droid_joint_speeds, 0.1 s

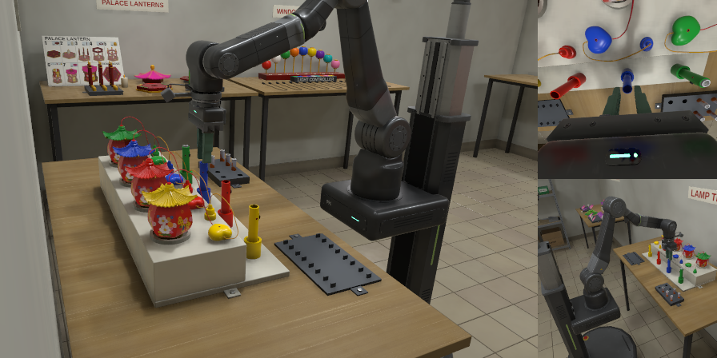R joints -6 35 75 0 68 7, 599 -11 131, 3 0 -100, -3 -100 0, 24. Torso joints 365. Base. Camera 977 973 460, -46 -82 -34, -88 48 5

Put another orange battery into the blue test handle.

[0.03, -0.07, -0.01, 0.00, 0.08, -0.03, 0.78, 0.000, 0.000, 0.000, 0.00]
